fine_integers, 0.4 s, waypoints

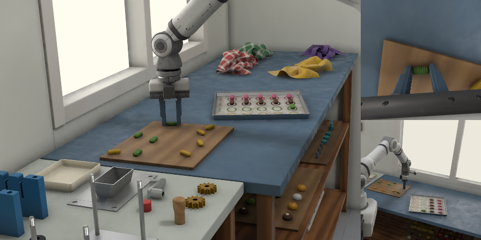R 651 -311 24, 0 0 -100, -100 4 0, 31. Base. Camera 609 1238 490, 1 -96 -29, -100 0 -5
65131,-31133,2360,21794,-22608,-62,3095,0,0,0

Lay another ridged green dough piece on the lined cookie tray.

63282,-31992,6033,22897,-21487,-56,3059,-6,0,0
